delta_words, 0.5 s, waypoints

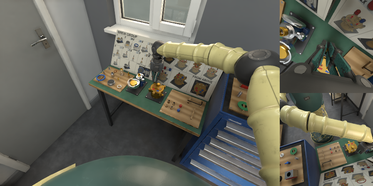R 110 632 715, 0 100 0, 97 0 -24, 9. Camera 1473, 0 74 67, 100 0 0

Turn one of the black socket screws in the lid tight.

R left 19 down 1 near 4 ccw 54 open 6
